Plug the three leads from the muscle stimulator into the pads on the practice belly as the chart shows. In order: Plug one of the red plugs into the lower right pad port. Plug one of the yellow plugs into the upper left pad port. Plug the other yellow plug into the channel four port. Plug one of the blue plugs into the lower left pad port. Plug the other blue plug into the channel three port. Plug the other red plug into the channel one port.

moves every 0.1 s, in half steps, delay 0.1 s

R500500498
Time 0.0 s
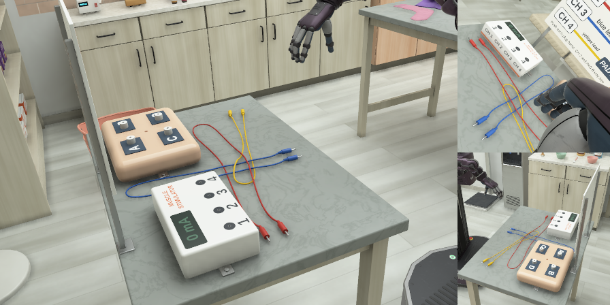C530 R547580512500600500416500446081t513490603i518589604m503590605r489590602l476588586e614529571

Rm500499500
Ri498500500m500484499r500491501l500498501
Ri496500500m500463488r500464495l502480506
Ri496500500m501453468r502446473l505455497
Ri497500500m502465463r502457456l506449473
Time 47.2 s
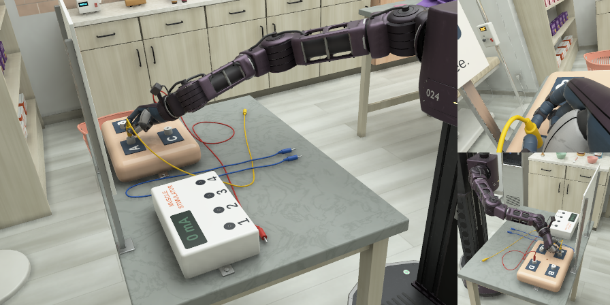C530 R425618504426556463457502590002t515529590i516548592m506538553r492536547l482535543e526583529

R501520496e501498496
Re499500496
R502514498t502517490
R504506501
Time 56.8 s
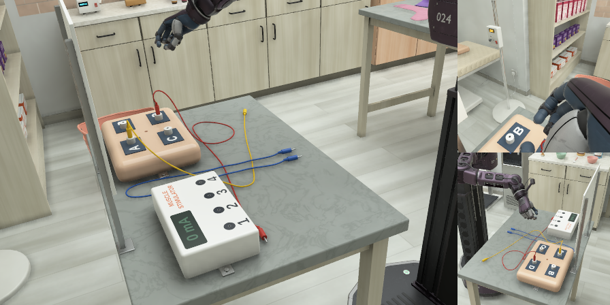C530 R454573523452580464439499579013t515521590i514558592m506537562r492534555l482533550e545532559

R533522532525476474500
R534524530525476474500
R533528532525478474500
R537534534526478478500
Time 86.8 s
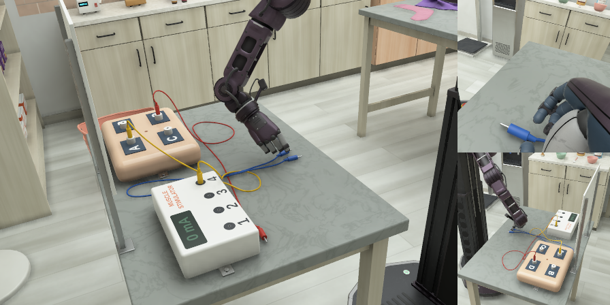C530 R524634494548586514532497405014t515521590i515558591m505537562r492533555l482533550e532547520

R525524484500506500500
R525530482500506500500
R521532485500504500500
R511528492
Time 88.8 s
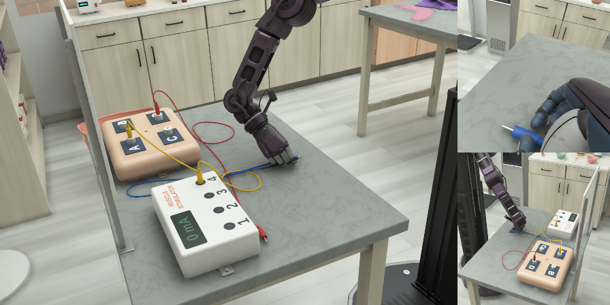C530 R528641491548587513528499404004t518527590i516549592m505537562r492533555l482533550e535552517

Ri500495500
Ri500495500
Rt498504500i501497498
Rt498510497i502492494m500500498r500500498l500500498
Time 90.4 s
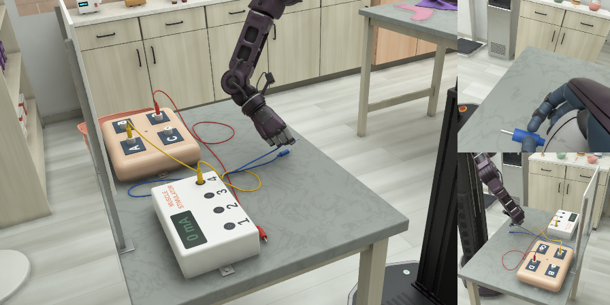C530 R527630495548587512528498404002t515527590i518546593m505537553r492534548l482534543e531540528

hold
Rt500506499i500494497
Rt500508498i500493496r500501499
Rt501509497i501492495
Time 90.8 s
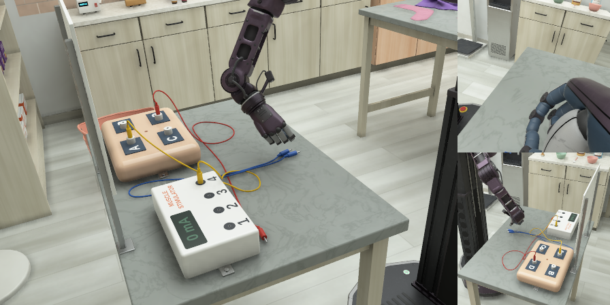C530 R527629495549586512528498404000t515532588i517540590m505538553r491535548l482535543e531540528

Rt502511495i502490493r500501499
R502496498t502511495r500501500
R500486500500498500500t501505497i501497496m500500502r500500501l500500501
R498470502502494500500t500495501i499509500m500499506r500499503l500499502
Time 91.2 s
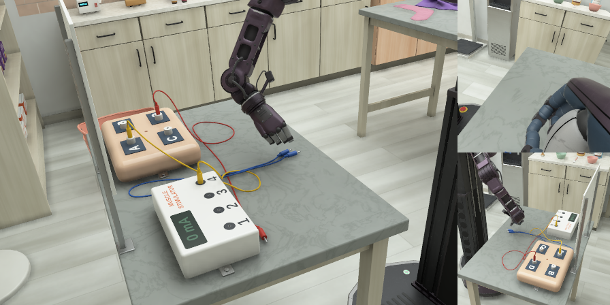C530 R528629495549586512528498404000t514533589i516541591m505538553r492536547l482535543e531539528

R495448507502486500500t500488501i498517501m500498507r500498507l500499504
R492434509502480502500m500499507r500499504l500499504
R490436513502476500500t500492501
R490450514500474500500t500498501i499502500r500500502
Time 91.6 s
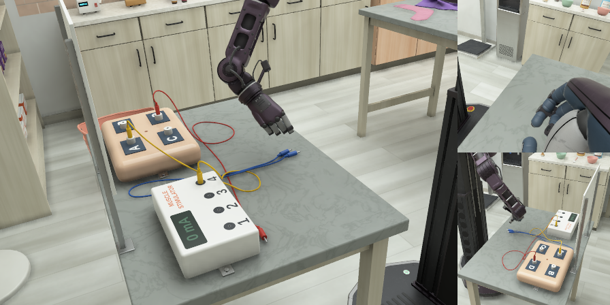C530 R526619496546587518537499407011t514523590i515556592m505536561r492534553l482533547e529530531

R490472511498478498500r500499503l500500501
R495486507498486498500l500500501
Rl500500501
R500498500500498500500l501499502
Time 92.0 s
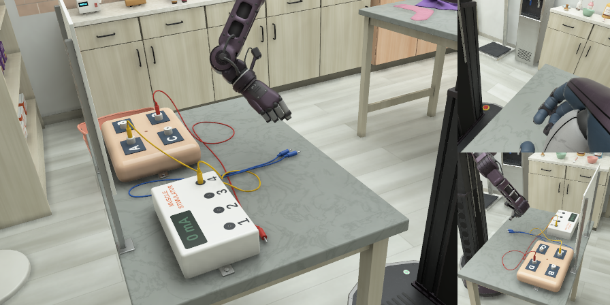C530 R524614499545586523549498413012t514522591i514557592m505536562r492533555l482533548e528528530

hold
hold
hold
R502504498
R502516498e503522505
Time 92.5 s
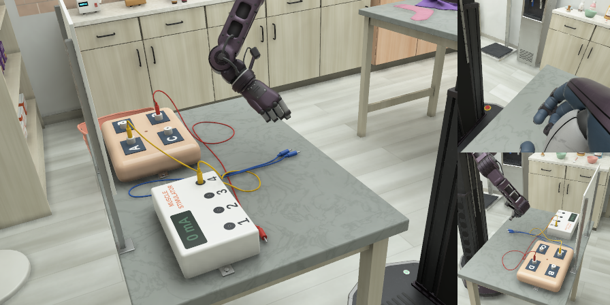C530 R524614499545586523549498413012t514522591i514557592m505536562r492533556l482532550e528529530

R502534498e503538505
R504550501e502552502
R502558500e501556494
R502552498e501552496
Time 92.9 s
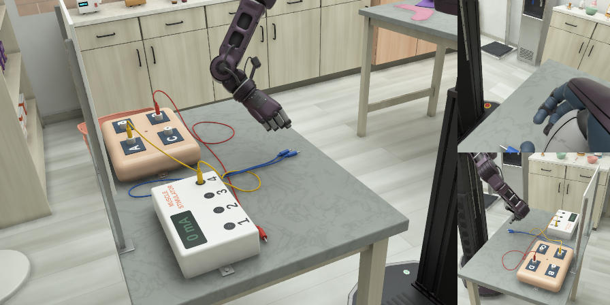C530 R524623499545586523549498413012t514522591i514557592m505536562r492533556l482532550e528537530

R502546498e500548498
R502540498e500542502
R502538500e499542504
R502530500e499536508
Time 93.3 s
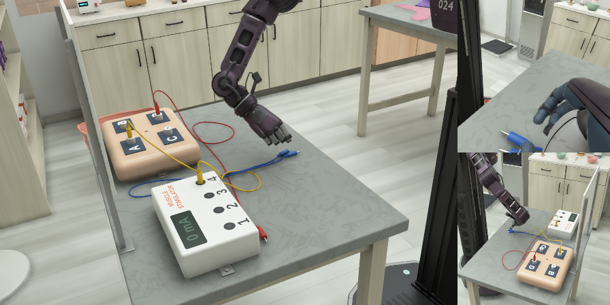C530 R524632499545586523549498413012t514522591i514557592m505536562r492533556l482532550e528546530

hold
R502504498
hold
hold
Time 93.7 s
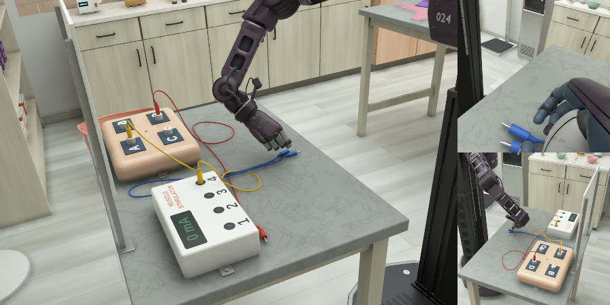C530 R524634499545587523549498413012t514522591i514557592m505536562r492533556l482532550e528549530

hold
R509506497500502500500
R519516495500506500500
R528526490500512500500
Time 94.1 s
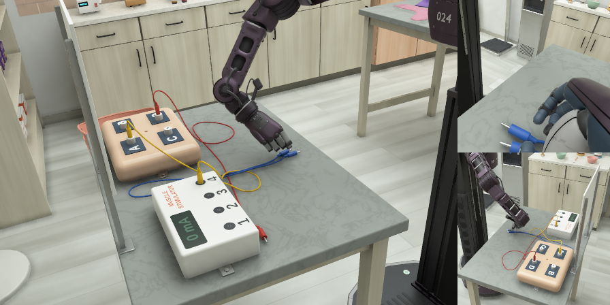C530 R525635498545586522548498412012t514522591i514557592m505536562r492533556l482532550e529549531

R530532491500514500500
R524532492
R515528496500504502500
R507524497
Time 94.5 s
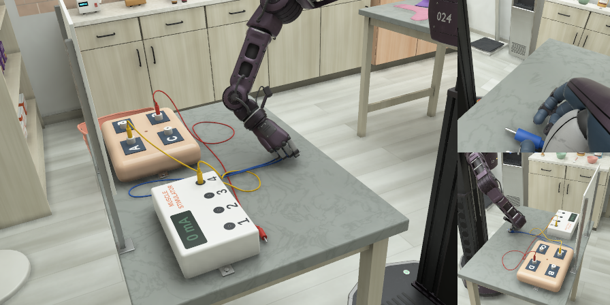C530 R530640497546586519542498409010t516524589i514557592m505536562r492533556l482532550e530552531

R504524501t498497502
Rt496496503
Rt494494504
Rt493493504
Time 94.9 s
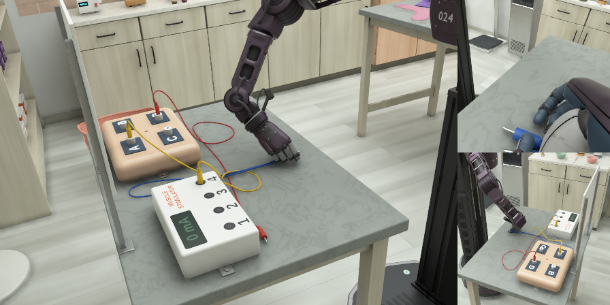C530 R529641496546587520542499409008t520526587i514557592m505536562r492533556l482532550e530553530

Rt492492505
Rt491492505
Rt490491506
R505514507t489491506
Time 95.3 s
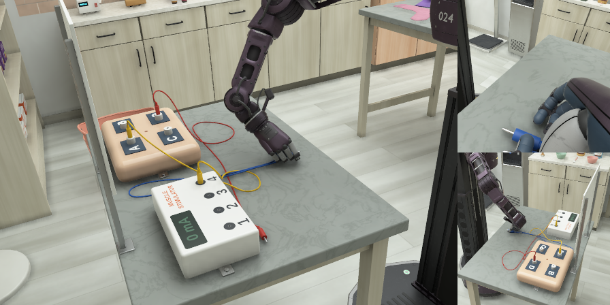C530 R529641496545587520542499409010t519524587i514557592m505536562r492533556l482532550e530553530

R503508507t487490506i500499500
R503508507t494498504i501495500
Rt496500502
Rt497501501i500495500
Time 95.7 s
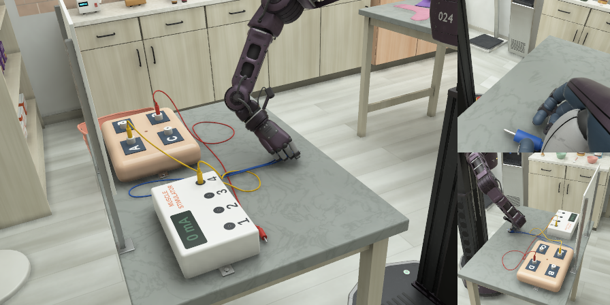C530 R529641497545587520542499409008t517524589i515553592m505536562r492533556l482532550e530552531

R504510503498500498500t497501502i500495500
Rt497501502i501495500
Rt497501502i501495500
R504508501t497501503i501495500
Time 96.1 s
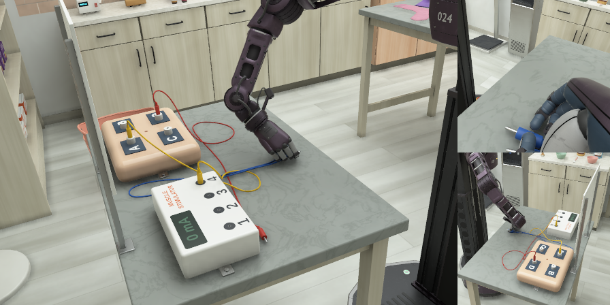C530 R530641497546587520541499409001t518529588i516548592m505536562r492533556l482532550e530552531

Ri500495500
Rt497499501i500496497
Rt497500501i501495496m500500499r500501498l500501499
R502506500m500500498
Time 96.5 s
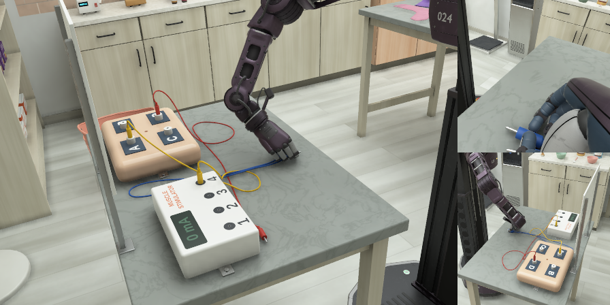C530 R530641497546587519541498409000t518529588i515547592m505536562r492533555l482533550e530553531

R502500500l500500498
R502490502m500500498r500500498l500500498
R502478502
R499464506t499503500i500496499e506480527
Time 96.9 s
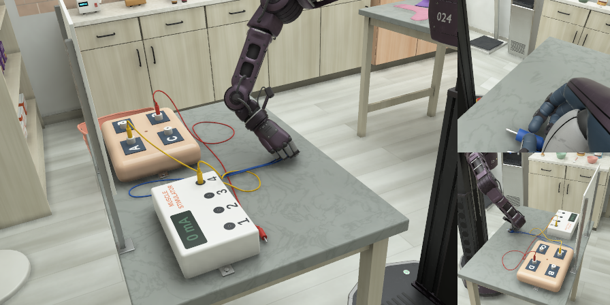C530 R530639497546587519542498409000t515529589i516543590m505536559r492534553l482533547e530551533

R496452512t500504499i500497500m500500499e509474534
R493452515t500504501i500500502m500500503r500500503l500500503
R494462513
R497476508t500504501
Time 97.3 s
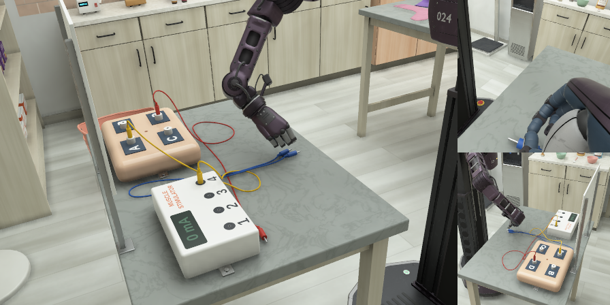C530 R528631500546587519542498409000t515532590i516543591m505536561r492534555l482533549e531546538

Rt500504500
R502496500t500503498i500496498
Rt500502498i500496498m500500498r500500498l500500498
hold
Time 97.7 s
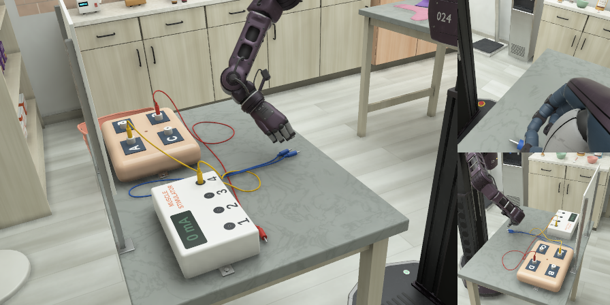C530 R528629500546587519542498409000t515533590i516542591m505536562r492534555l482533550e531545539

R502494498m500500497r500500497
R500480498l501500498e500482500
R500464498m500500498r500501498e500466500
R502454498m500501498e500456500
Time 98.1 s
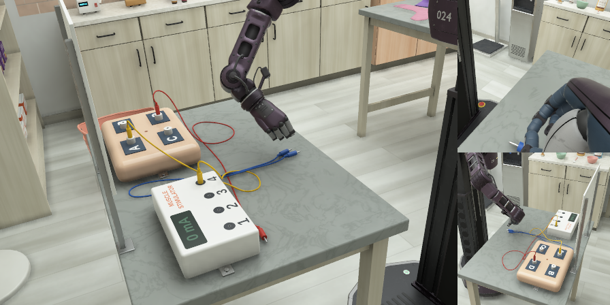C530 R528626500546587519542498409000t515533590i516542591m506536559r492534552l482533547e531542539

R504456499e500456500
R502466498i500498499e500466498
hold
Rt500502499
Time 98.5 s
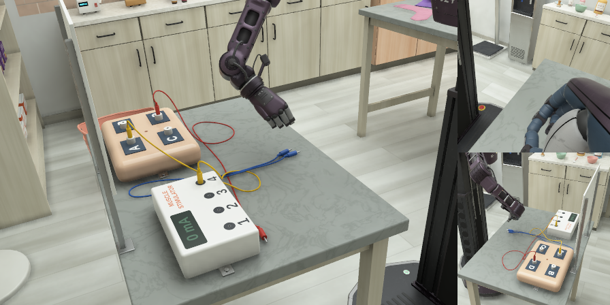C530 R528619500546587519542498409000t515533590i516542591m506537557r492535551l483533547e531535539

hold
hold
hold
R500506498t500501499i500499499
R496516497502500500500t500497500i500504500m500500501r500500501l500500501
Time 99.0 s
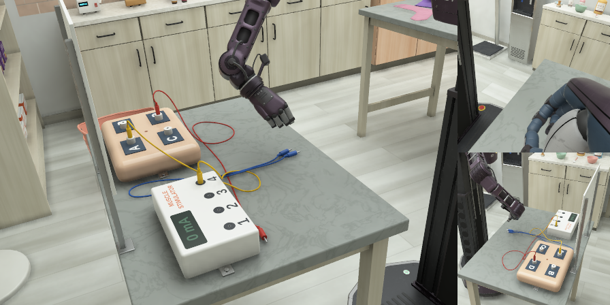C530 R528619500546587519542498409000t514533590i516542591m506537557r492535551l483533547e531535539

R490532496t500492500i499512500m500499503r500499503
R487546496502500502500t500489500i498515500m500499504r500498503
R485554495m500500504r500499503l500500501
R485552493l500500501
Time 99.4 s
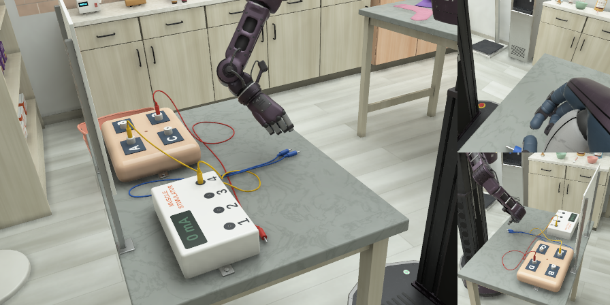C530 R526626500546586520542499409009t514524590i515555591m506536561r492533554l482533548e530542533

R489542494498500500500l500500501
R494528497l500500502
hold
R502504500i500499500
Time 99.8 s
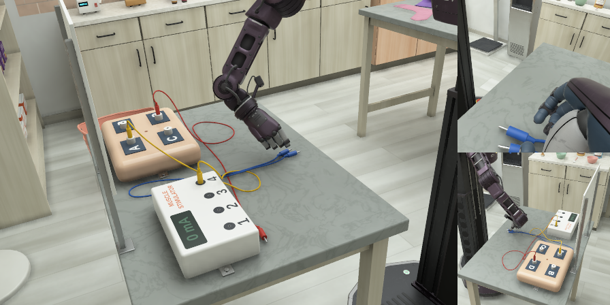C530 R524634499547586519541498409014t514521590i514558591m506537562r492533555l482533550e531548528

hold
hold
hold
R511506496
R519514493
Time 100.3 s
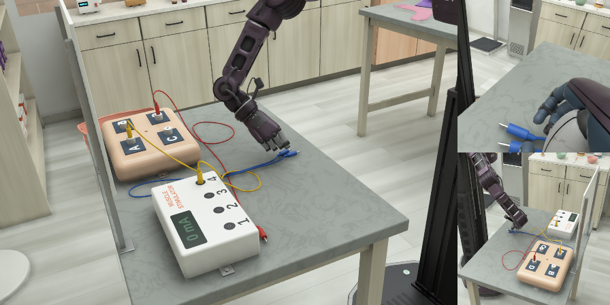C530 R524635499546587519541498409013t514521590i514557591m506537562r492533555l482533550e531548528

R530524491
R532528489
R526530492
R515528494
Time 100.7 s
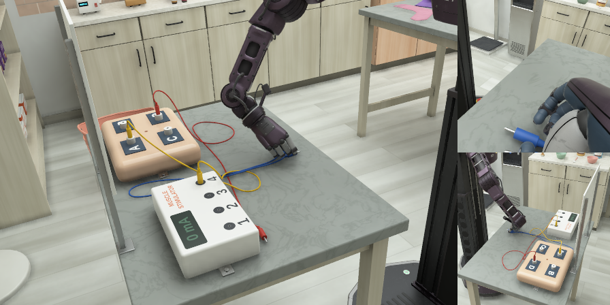C530 R529640497546586519541498409013t515522590i514557591m506537562r492533555l482533550e532551527

R506524499t499500501
R504524501
Rt496497504
Rt494495505
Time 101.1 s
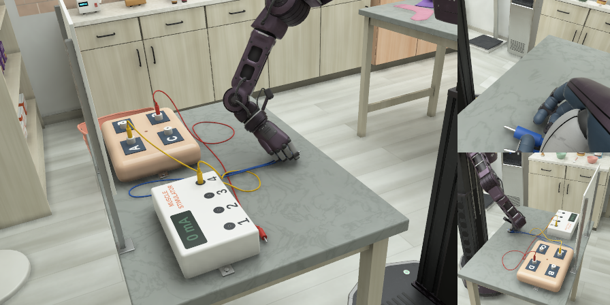C530 R529641497546587520541499409010t519525587i514557591m506537562r492533555l482533550e532553526

hold
Rt492494506
Rt491493506
R507514505t490493506
R507508505t489492506
R507506505t494500504i501495501
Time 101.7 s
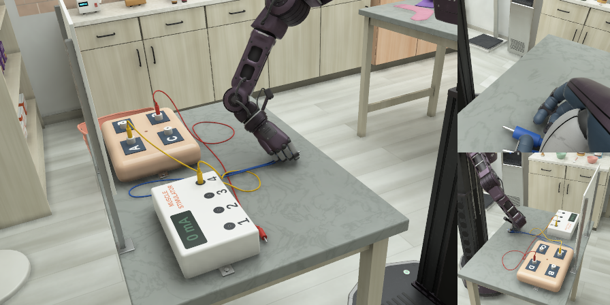C530 R529641496546587520541499409010t519524588i514557591m506537562r492533555l482533550e532552526

Rt496501502
Ri500495500
Rt497500502i500494500
Rt497500502i500494499
